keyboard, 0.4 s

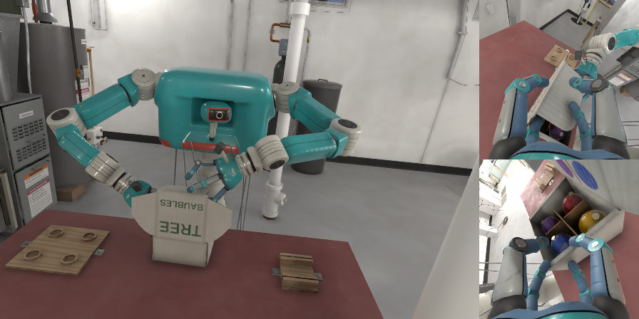R -176 478 752, 82 57 -9, -57 82 6, 45, tips 0 -29 123, 29 0 123, 0 30 123, -29 0 123. L -84 348 680, -87 48 -10, -49 -81 33, 45, tips 0 29 123, 29 0 123, 0 -29 123, -32 0 123. Base. Camera 564, 3 36 93, 100 -9 0

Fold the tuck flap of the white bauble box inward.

R> index 1 0 0 ring -1 0 0 L> r1 s1 i2 q1 z16 thumb 0 10 0 index 10 0 0 middle 0 -10 0 ring -10 0 1
